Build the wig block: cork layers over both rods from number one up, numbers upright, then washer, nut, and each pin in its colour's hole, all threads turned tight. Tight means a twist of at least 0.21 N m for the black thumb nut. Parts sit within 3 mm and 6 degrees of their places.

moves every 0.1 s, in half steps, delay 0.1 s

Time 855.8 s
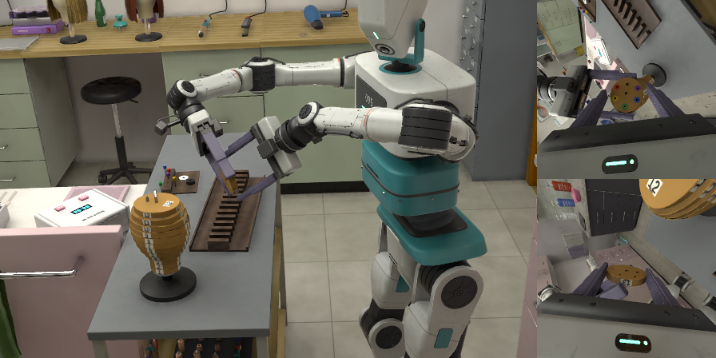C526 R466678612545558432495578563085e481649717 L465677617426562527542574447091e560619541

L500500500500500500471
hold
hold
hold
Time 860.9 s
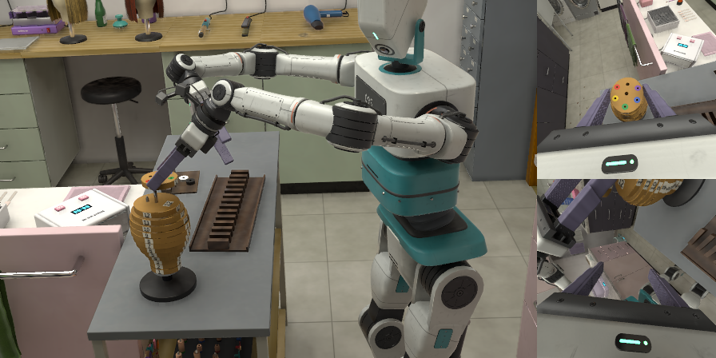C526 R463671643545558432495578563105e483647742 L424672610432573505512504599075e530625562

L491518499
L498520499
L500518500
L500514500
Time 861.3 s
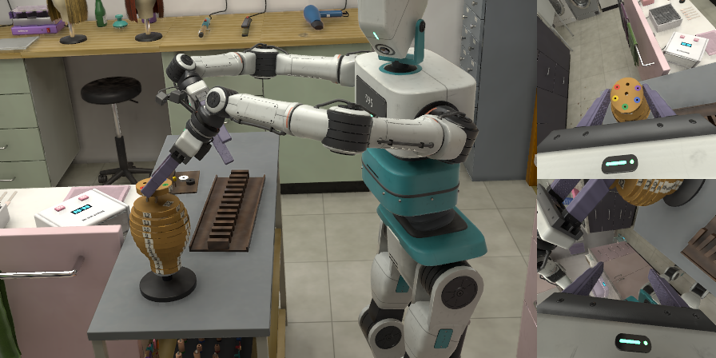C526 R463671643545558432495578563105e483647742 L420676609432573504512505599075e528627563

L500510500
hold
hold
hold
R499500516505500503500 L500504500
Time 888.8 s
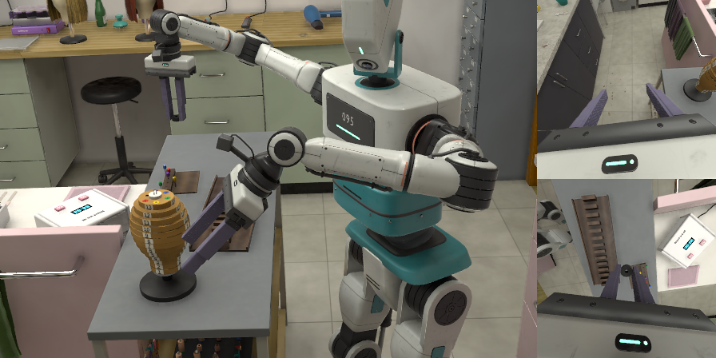C526 R423673706500600500404500529026e475638749 L453665518430571492489501599091e573631513

R502484428500466500500
R501490426498466499500
R502498424498464499500
R503502419499464502500
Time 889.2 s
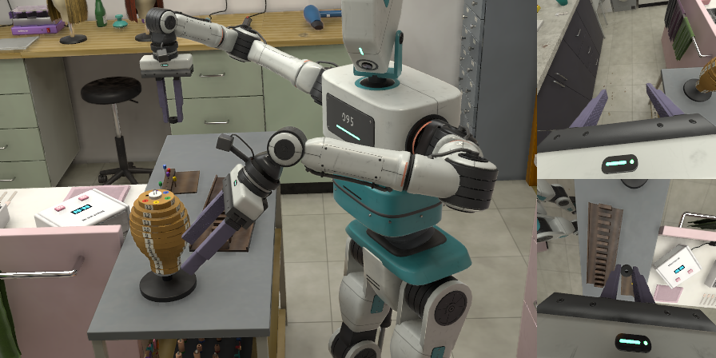C526 R423669692500600501400500505026e469633740 L453664518430571492489501599091e573631513

R502504417499464502500
R504504418498464499500e477482450
R504506418498464499500e478482449
R501504418499466502500
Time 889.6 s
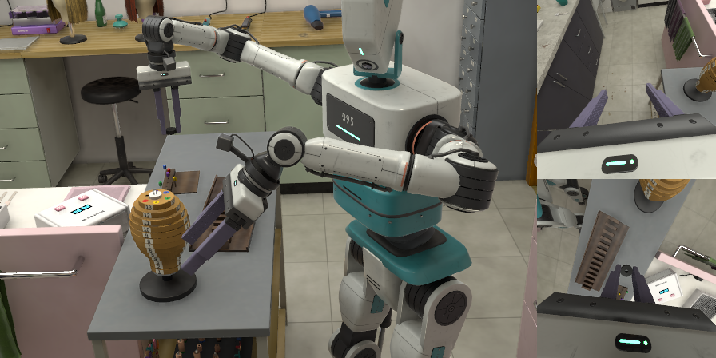C526 R424670672500600500404500474026e463630730 L453665518430571492489501599091e573632513

R501506418499466502500
R503506419500464500500
R502504417500464500500
R502504417497464501500e485490432
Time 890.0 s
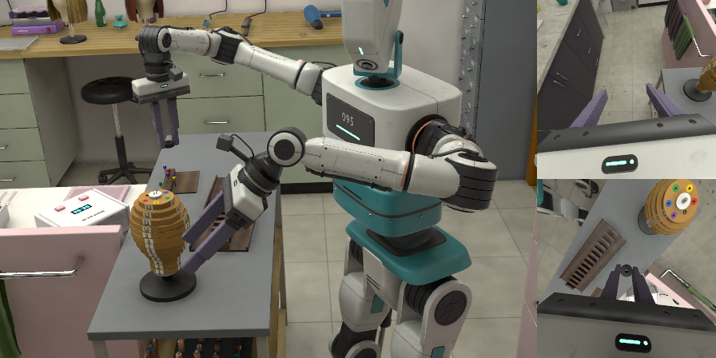C526 R425671654500600501414500448026e458627716 L453664518430571492489501599091e573631513

R503506419497464501500e490490435
R503504419499464502500
R502504417499464502500
R502506417500466500500
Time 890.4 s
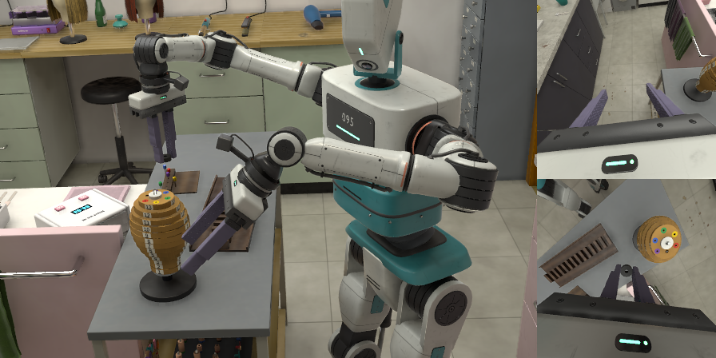C526 R425672635500600500432500426026e455626701 L453664518430571492489501599091e573632513

R503506419500466500500
R503506419499464502500
R502504424499466502500
R501502442499476502500e513496440
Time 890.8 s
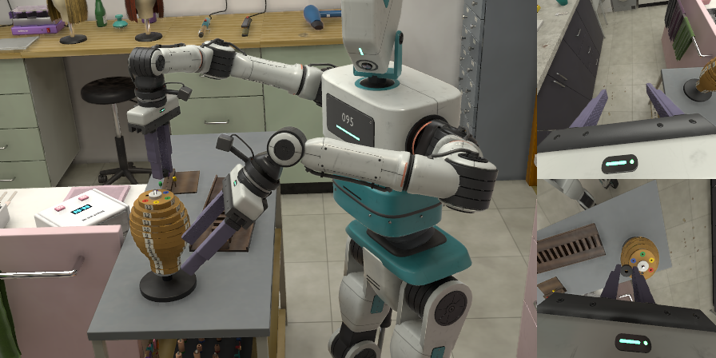C526 R426673617500600500455501411026e456626682 L453664518430571492489501599091e573632513

R500502462499484502500e512494465
R499500483
hold
R500500500
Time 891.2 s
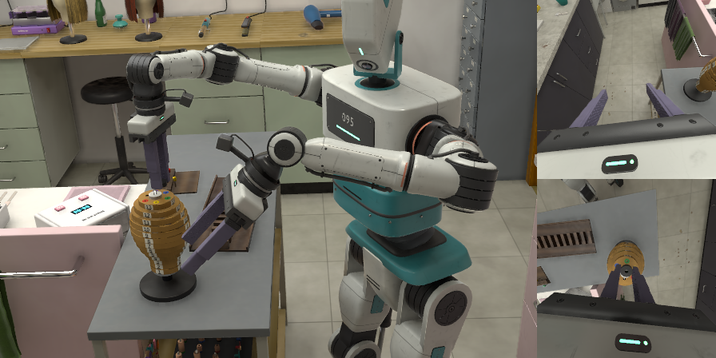C526 R427674607500600500468500405026e459626672 L453664518430571492489501599091e573632513

hold
hold
R495502504
R488502504
R482504506
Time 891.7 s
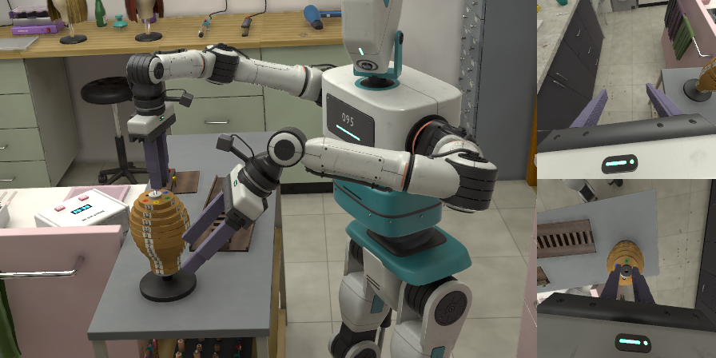C526 R426674608500600500467500405026e458626673 L453664518430571492489501599091e573632513

R481508507
R487510506500498500500
R493512503
R497512501500500500500
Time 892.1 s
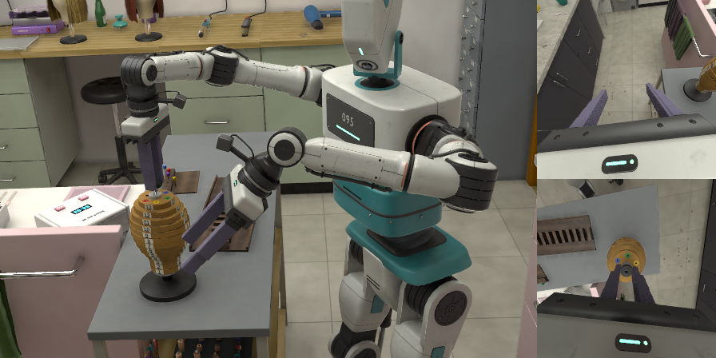C526 R423675609500600500468500405026e458627672 L453665518430571492489501599091e573632513

R500512500
R500510500
R500506500
hold
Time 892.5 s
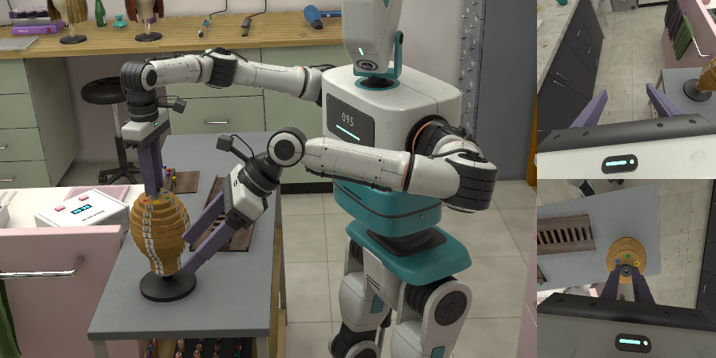C526 R422678609500600500468500405026e458628673 L453665518430571492489501599091e573632513

hold
R500500500500532500500
R500500500500566500500
R500500500500586500500e502494501
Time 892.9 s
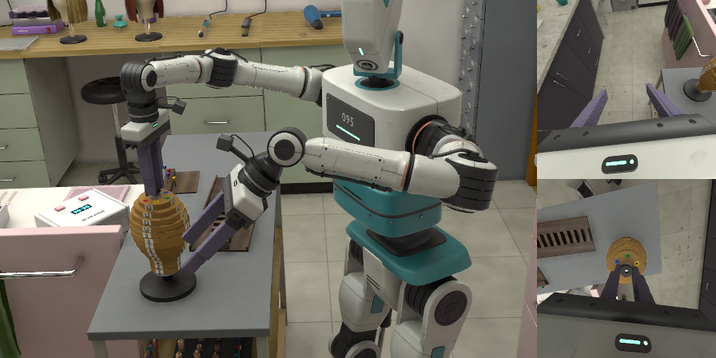C526 R422678609500600500459500409026e457629673 L453664518430571492489501599091e573632513

R500500500500598500500
R500500500500604500500
R500500500500606500500e503492502
R500500500500606500500
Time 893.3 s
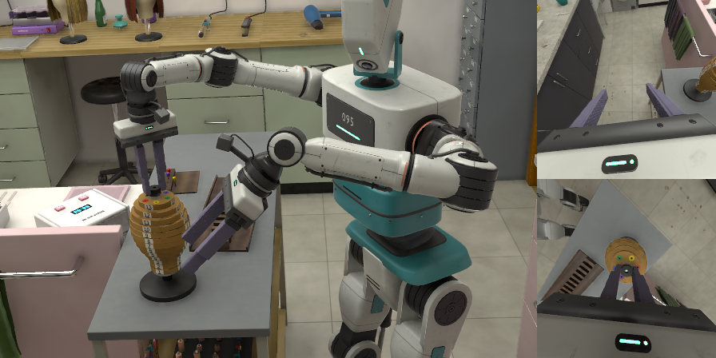C526 R422678609500600500409500459026e458628673 L453664518430571492489501599091e573631513

R500500500500606500500
R500500500500606500500
R500500500500604500500e503490502
R500500500500604500500
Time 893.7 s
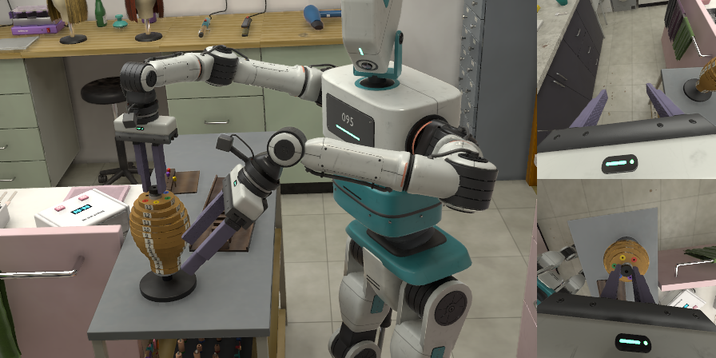C526 R422678609500600500408500539026e458627673 L453665518430571492489501599091e573632513

R500500500500606500500
R500500500500606500500
R500500500500606500500e504490500
R500500500500606500500
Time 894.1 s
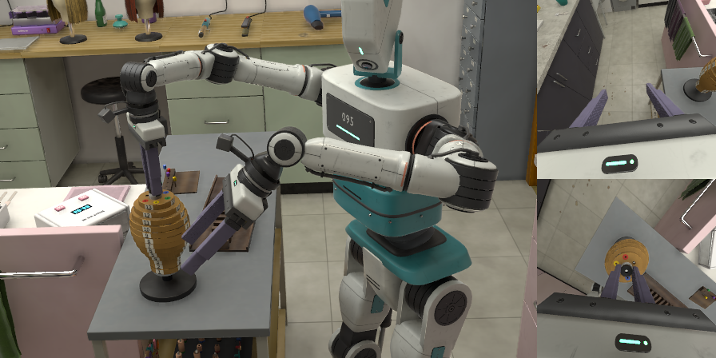C526 R422678609500600500464500593026e458626673 L453664518430571492489501599091e573631513

R500500500500606500500
R500500500500606500500e503490499
R500500500500604500500
R500500500500604500500
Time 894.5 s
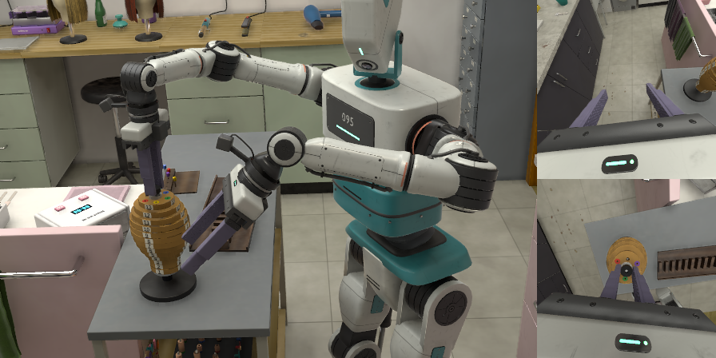C526 R422678609500600500543500590026e459623673 L453664518430571492489501599091e573631513

R500500500500606500500e505490496
R500500500500606500500
R500500500500604500500
R500500500500592500500
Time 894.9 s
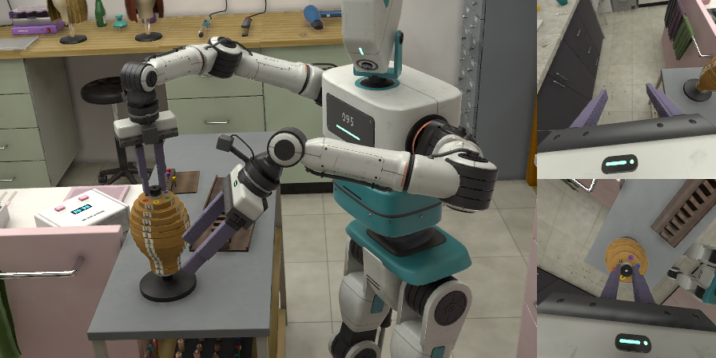C526 R422678609500600500595500531026e460622673 L453665518430571492489501599091e573632513

R500500500500574500500e504492498
R500500500500544500500
hold
hold
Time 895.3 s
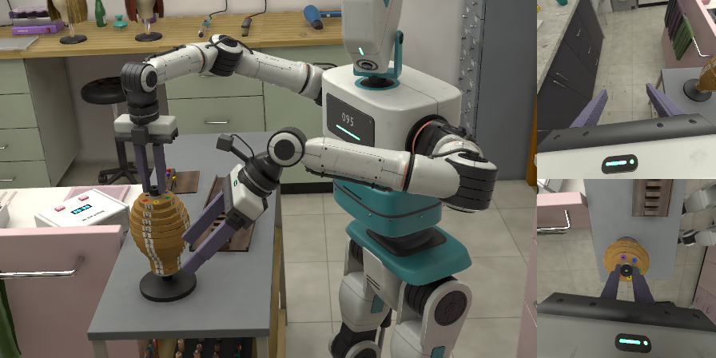C526 R422678609500600500597500477026e461620673 L453664518430571492489501599091e573631513

hold
R500500500500502500510
R500500500500498500500
R500500500500470500500
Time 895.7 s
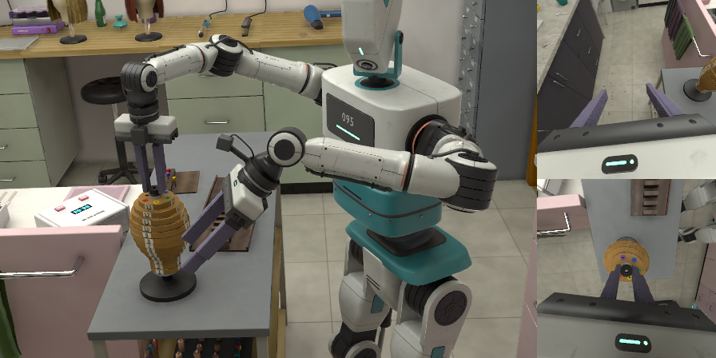C526 R422678609500600500597500475026e461620673 L453664518430571492489501599091e573631513

R500500500500438500500
R500500500500414500500e498504499
R500500500500398500500
R500500500500394500500
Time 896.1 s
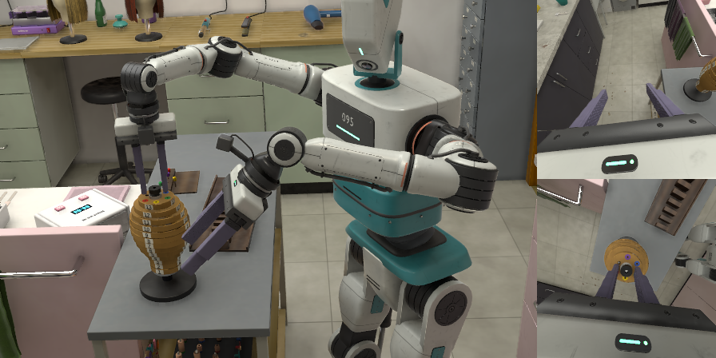C526 R422678609500600500596500527036e460621673 L453665518430571492489501599091e573632513

R500500500500394500500
R500500500500392500500e498502499
R500500500502392501500
R500500500502394501500
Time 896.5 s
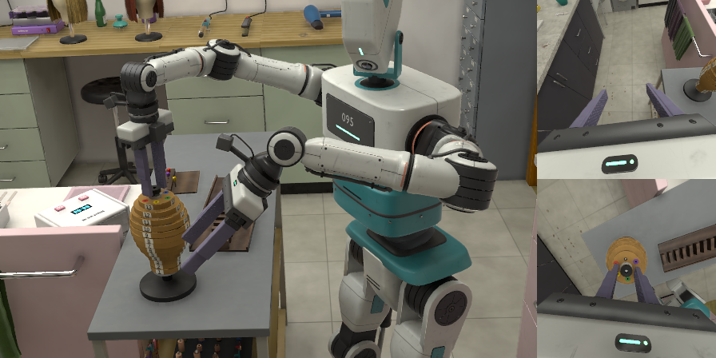C526 R422678609500600500546500589036e459623674 L453664518430571492489501599091e573632513

R500502500500394500500
R500500500500394500500e497504501
R500500500500392500500
R500498500500392500500
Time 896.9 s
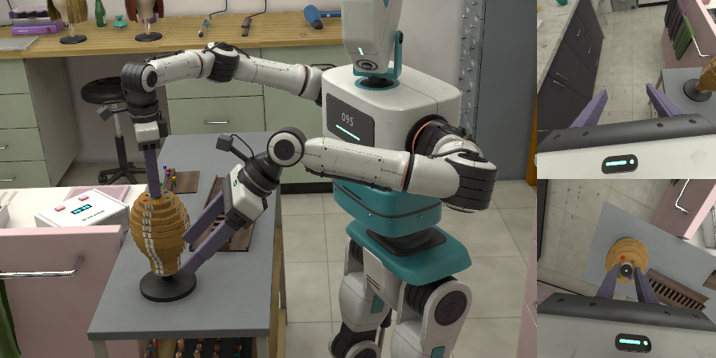C526 R422678609500600500466500594036e459625674 L453664518430571492489501599091e573631513

R499500502500394500500e498502499
R500500500500394500500
R500500500502394501500
R500500500502392501500
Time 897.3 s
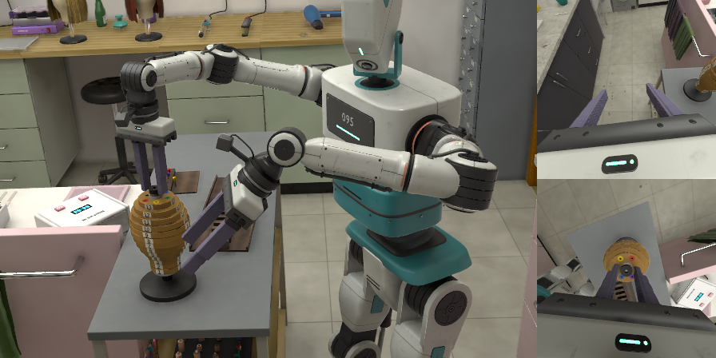C526 R422678609500600499408500539036e458626674 L453665518430571492489501599091e573632513

R500500500500392500500e498502496
R500500500500394500500
R500498500500394500500
R500500500500392500500
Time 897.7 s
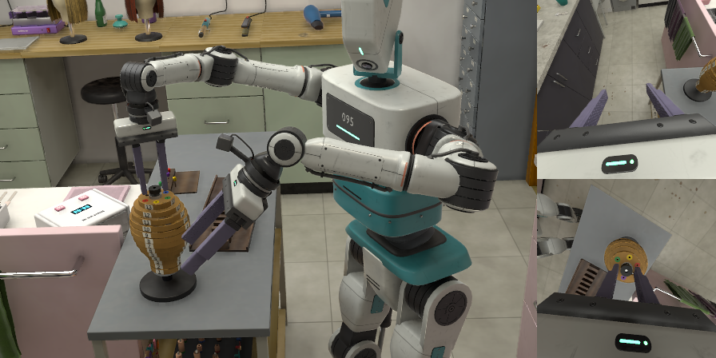C526 R422678609500600500405500468036e458627673 L453664518430571492489501599091e573631513

R500500500500392500500e500500500
R500500500500394500500
R500500500500394500500
R500502500500392500500
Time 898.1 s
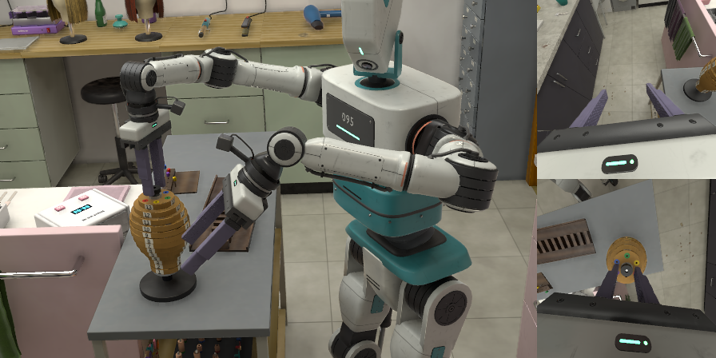C526 R422678609500600500468500405036e457628673 L453664518430571492489501599091e573631513

R500500500500396500500e500500500
R500498500500408500500
R500498500500424500492
R500502500500454500500
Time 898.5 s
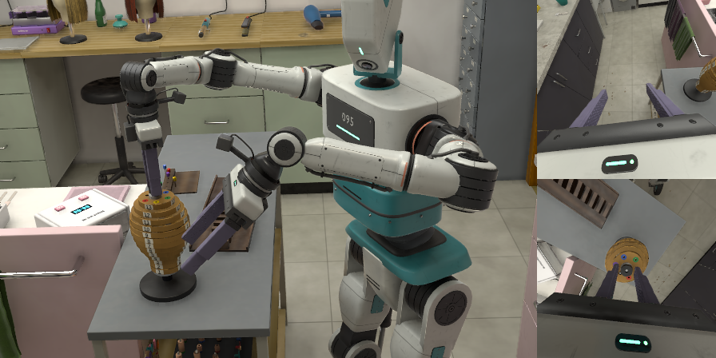C526 R422678609500600500541500409036e457629673 L453664518430571492489501599091e573631513

R498500499500488500500
R500500500500528500492
R500500500500562500500e502494501
R500500500500586500492
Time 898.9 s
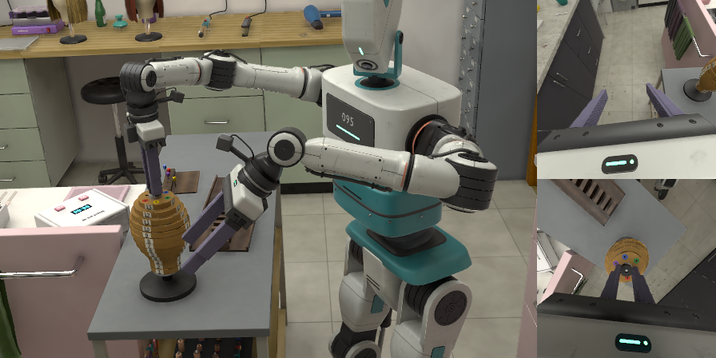C526 R422678609500600500539500408026e457630673 L453665518430571492489501599091e573631513

R500500500499600502500
R500500500500606500492e502494504
R500500500500608500500
R500500500500606500500
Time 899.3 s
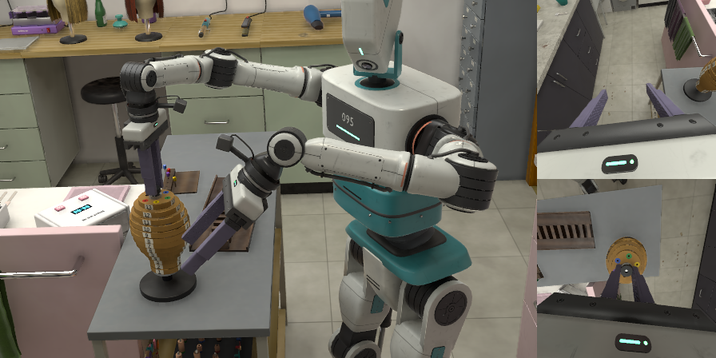C526 R422678609500600500464500407025e457629673 L453665518430571492489501599091e573632513

R500500500500606500500
R500500500500606500500e502492501
R500500500500606500500
R500500500500606500500
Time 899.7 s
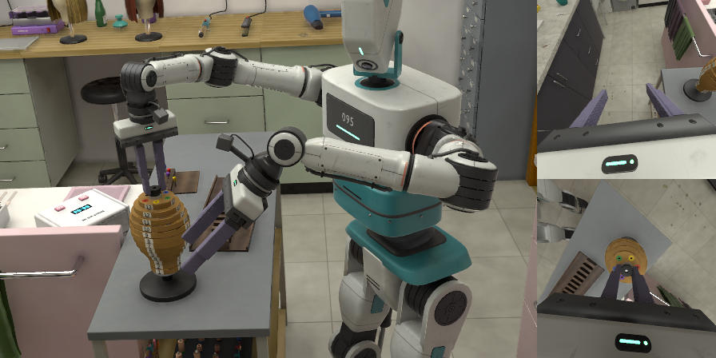C526 R422678609500600500407500462025e458628673 L453664518430571492489501599091e573631513

R500500500500606500500e503492499
R500500500500606500500
R500502500500606500500
R500502500500606500500e503492499
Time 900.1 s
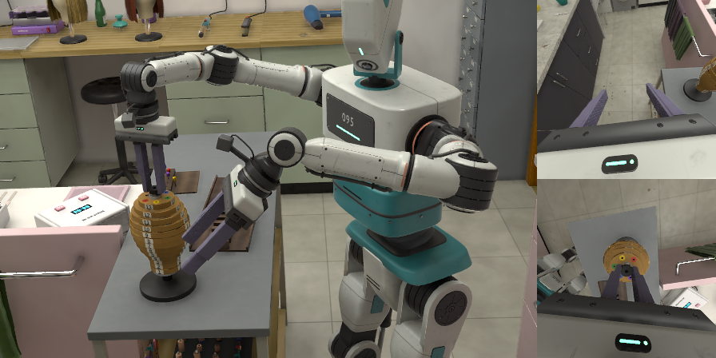C526 R422678609500600500409500542025e458627673 L453665518430571492489501599091e573632513

R500502500500606500500
R500502500500606500500
R500502500500606500500
R500502500500606500500e503490499
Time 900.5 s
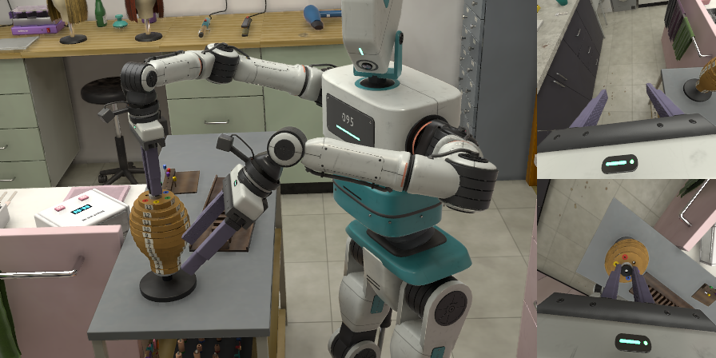C526 R422678609500600500468500595025e458625673 L453664518430571492489501599091e573632513

R500502500500606500500
R500502500500606500500
R500502500500606500500e503492499
R500502500500606500500
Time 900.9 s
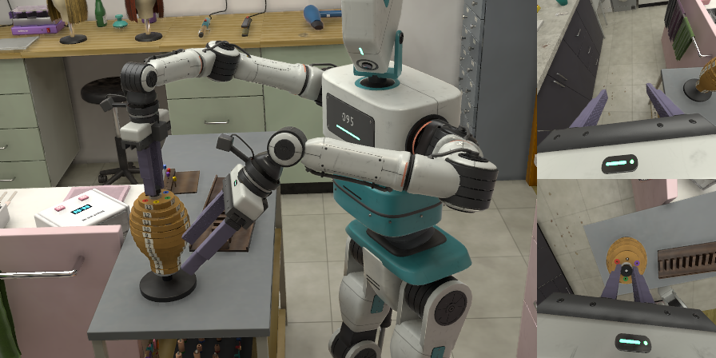C526 R422678609500600500547500588025e459624673 L453664518430571492489501599091e573631513

R500502500500606500500
R500502500500606500500e506490499
R500502500500604500500
R500502500500594500500
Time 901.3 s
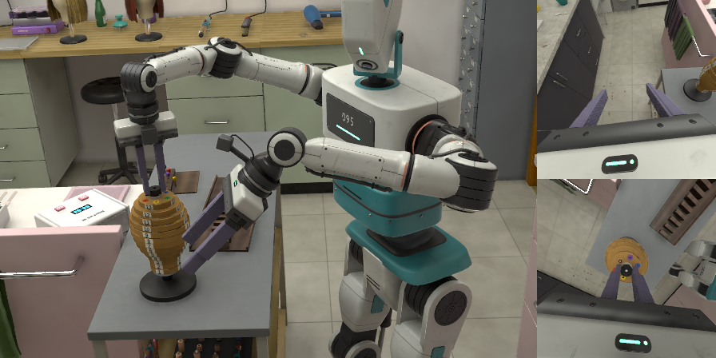C526 R422678609500600500597500526025e460622673 L453665518430571492489501599091e573631513

R500502500500576500500
R500502500500542500500
R500502500500514500500
hold
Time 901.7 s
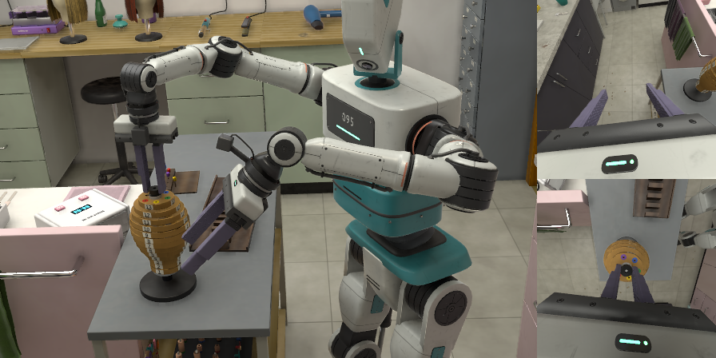C526 R422678609500600500598500482025e460621673 L453664518430571492489501599091e573632513

hold
R500502500500500500511
R500502500500496500500
R500502500500468500500
R500502500500436500500e499500502
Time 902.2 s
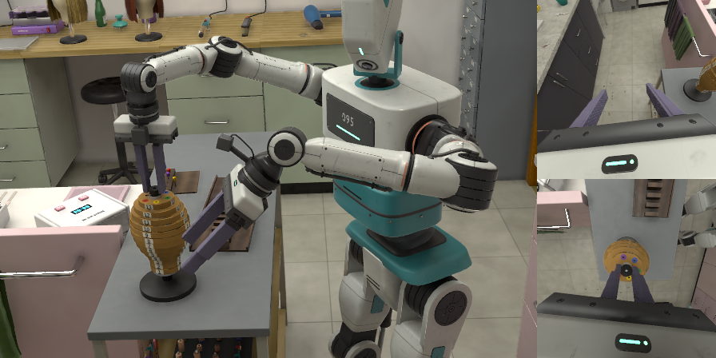C526 R422678609500600500599500484025e460621673 L453664518430571492489501599091e573631513

R500502500500412500500
R500498500500398500500
R500500500500394500500
R498500499500394500500e500504500
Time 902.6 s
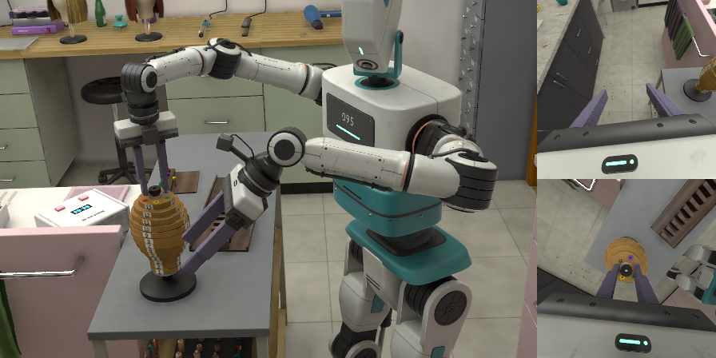C526 R423678609500600500586500550036e460622673 L453664518430571492489501599091e573631513

R500500500500394500500
R500498500500392500500
R500500500500392500500
R499500502500394500500e497504501
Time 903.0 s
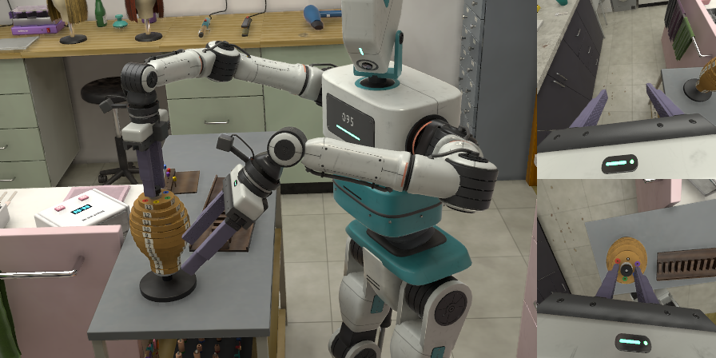C526 R423678609500600500521500598036e459624673 L453664518430571492489501599091e573632513

R500500500500394500500
R500498500500392500500
R500500500500392500500e498504499
R500500500500394500500
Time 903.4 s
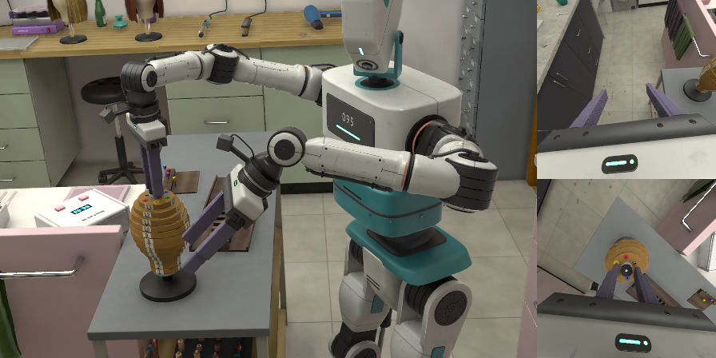C526 R422678609500600500443500582036e458626674 L453664518430571492489501599091e573631513

R500500500502394501500
R500502500502394501500e499504497
R500502500500392500500
R500500500500392500500
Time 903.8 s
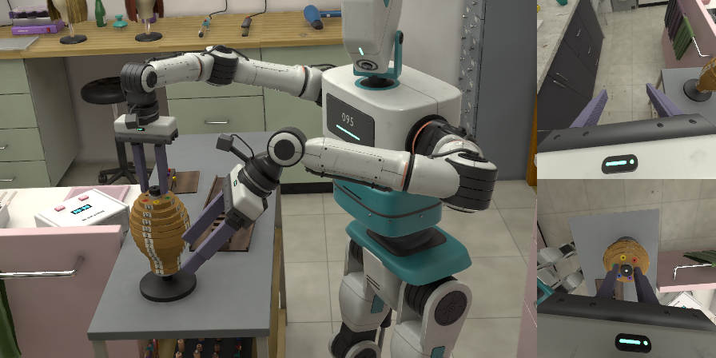C526 R422679609500600500401500514036e458627673 L453664518430571492489501599091e573631513

R500500500500394500500e498504499
R500498500500394500500
R500498500500394500500
R500500500500392500500e500502500
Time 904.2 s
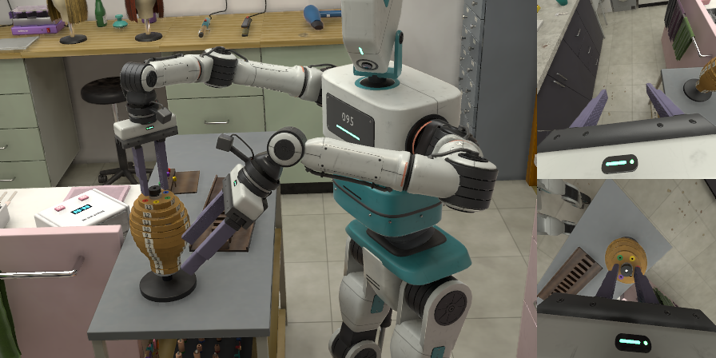C526 R422678609500600500422500437036e457628673 L453664518430571492489501599091e573631513

R500502500500392500500
R500500500500394500500
R500500500500394500500
R500500500500394500500e500500500
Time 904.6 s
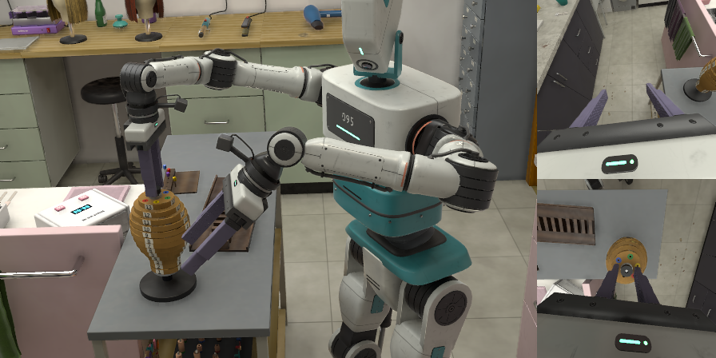C526 R423678609500600500483500401036e457629673 L453665518430571492489501599091e573631513

R500500500500406500500
R500498500500424500492
R500500500500456500500
R498500499500490500500
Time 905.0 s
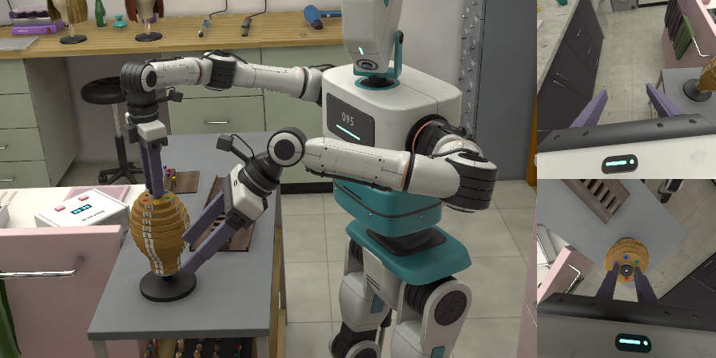C526 R423678609500600500551500414036e457630673 L453664518430571492489501599091e573631513

R500500500500528500492
R500500500500562500500
R500500500500586500500e504492505
R500500500500602500500
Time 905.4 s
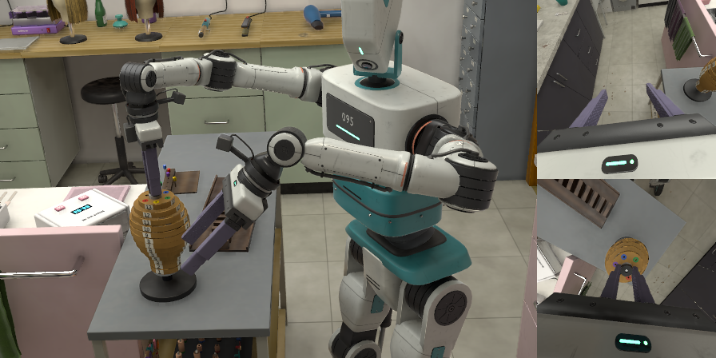C526 R422678609500600500528500404026e457630673 L453665518430571492489501599091e573631513

R500502500500606500492
R500502500500606500500
R500502500500608500500e502492504
R500502500500608500500
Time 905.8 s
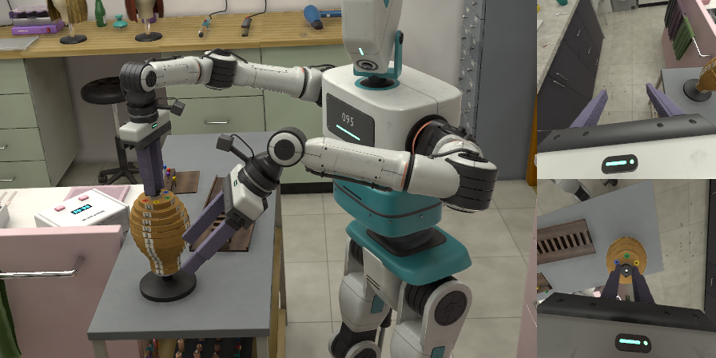C526 R422678609500600500449500414026e457629673 L453664518430571492489501599091e573632513

R500502500500606500500
R500502500500606500500
R500502500500608500500e502492501
R500502500500608500500
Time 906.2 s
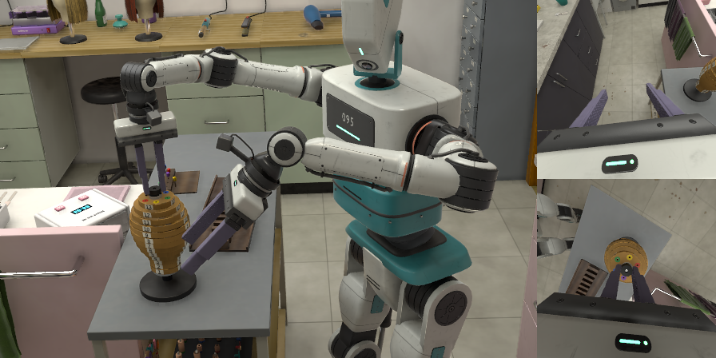C526 R422678609500600500402500479026e457628673 L453664518430571492489501599091e573632513

R500502500500606500500
R500502500500606500500e502492501
R500502500500608500500
R500502500500608500500
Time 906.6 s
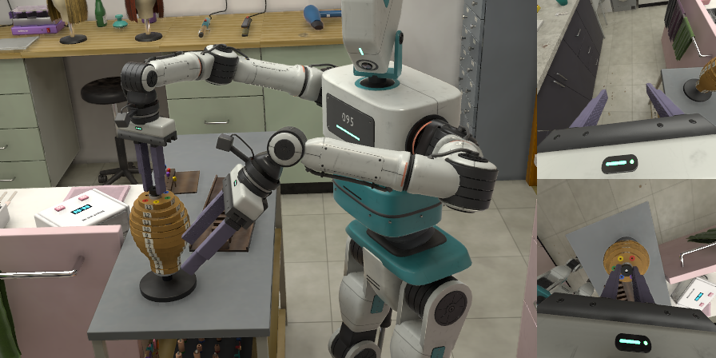C526 R422678609500600499418500557026e458626674 L453664518430571492489501599091e573632513

R500502500501606498500
R500502500501606498500e505492496
R500502500500606500500
R500502500500608500500
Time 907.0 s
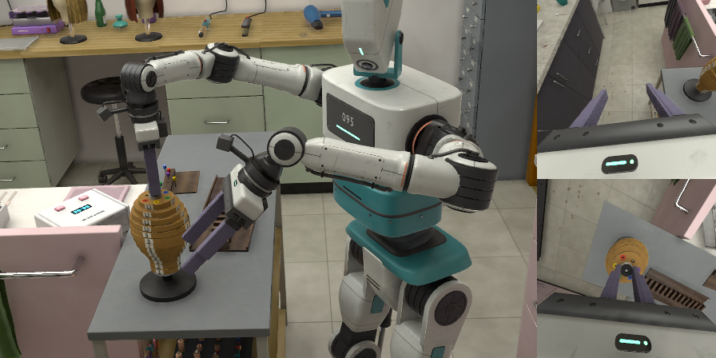C526 R423678609500600500476500597026e459625673 L453664518430571492489501599091e573632513

R500502500500608500500e503492499
R500502500500606500500
R500502500500606500500
R500502500500608500500e504490498
